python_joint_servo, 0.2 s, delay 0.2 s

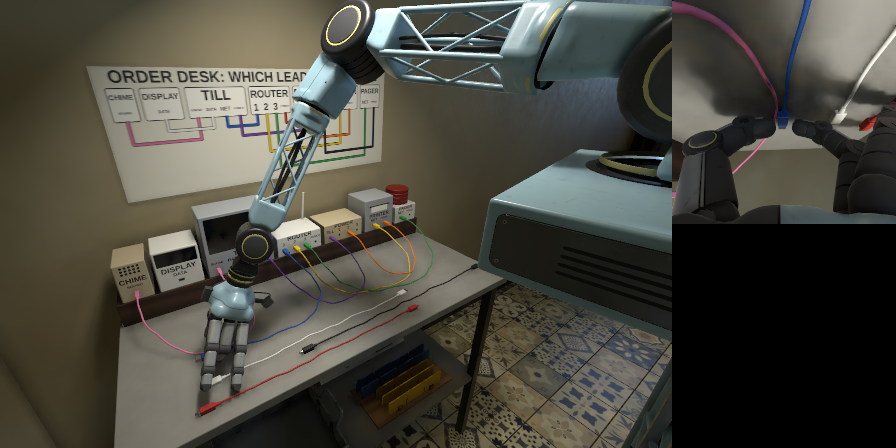R joints 1 77 31 96 -57 2 -103, 666 385 820, 8 48 -87, -96 26 5, 20, tips 0 -22 158, 30 124 158, 0 20 161, -30 125 157. Torso joints 734. Base. Camera 67 530 1366, 68 -62 -40, -68 -73 -2
arm.servo_j([0.017, 1.345, 0.540, 1.675, -0.987, 0.035, -1.803])
arm.gripper.move(0.020)
arm.move_thumb(0.000, -0.022, 0.158)
arm.move_index(0.030, 0.124, 0.158)
arm.move_middle(0.000, 0.020, 0.161)
arm.move_ring(-0.030, 0.125, 0.157)
torso.move(0.734)
base.move(0.000, 0.000, 0.000)

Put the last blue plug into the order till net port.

arm.servo_j([0.008, 1.366, 0.528, 1.657, -0.993, 0.024, -1.802])
arm.move_index(0.030, 0.122, 0.159)
arm.move_ring(-0.030, 0.126, 0.156)
